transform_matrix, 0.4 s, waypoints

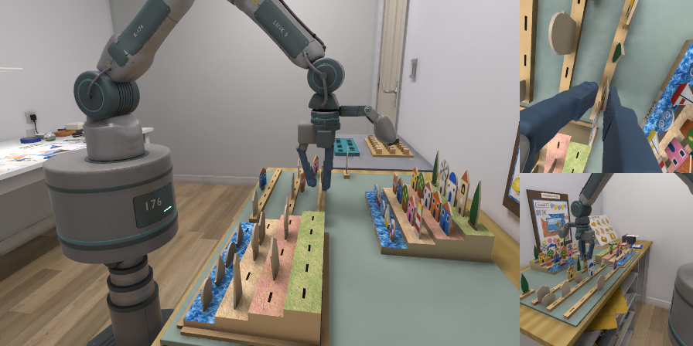R 613 100 80, -1 0 -100, 96 28 0, 14. Base. Camera 822 -616 335, -45 85 -29, 89 46 -3
matrix: -0.277 0.961 -0.006 0.613 0.961 0.277 0.005 0.100 0.006 -0.005 -1.000 0.080; gripper: 0.014
base: 0.000 0.000 0.000

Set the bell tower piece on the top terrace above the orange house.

matrix: -0.265 0.964 0.000 0.611 0.964 0.265 -0.003 0.099 -0.003 -0.001 -1.000 0.078
